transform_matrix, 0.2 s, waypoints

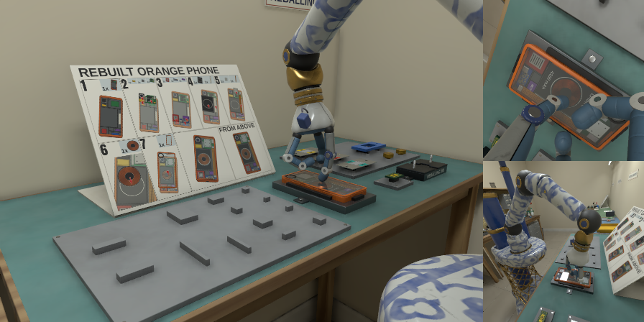R 537 -46 37, -26 -7 -96, 93 24 -27, 10, tips 0 0 147, 16 10 108, -17 10 108. Camera -64 429 265, 87 -42 -26, -43 -90 0
matrix: -0.251 0.931 -0.265 0.537 0.968 0.241 -0.073 -0.046 -0.004 -0.274 -0.962 0.037; gripper: 0.010; thumb: 0.000 0.000 0.147; index: 0.016 0.010 0.108; middle: -0.017 0.010 0.108

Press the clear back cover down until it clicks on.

matrix: -0.251 0.932 -0.263 0.536 0.968 0.241 -0.072 -0.047 -0.004 -0.273 -0.962 0.033; thumb: 0.000 -0.001 0.148
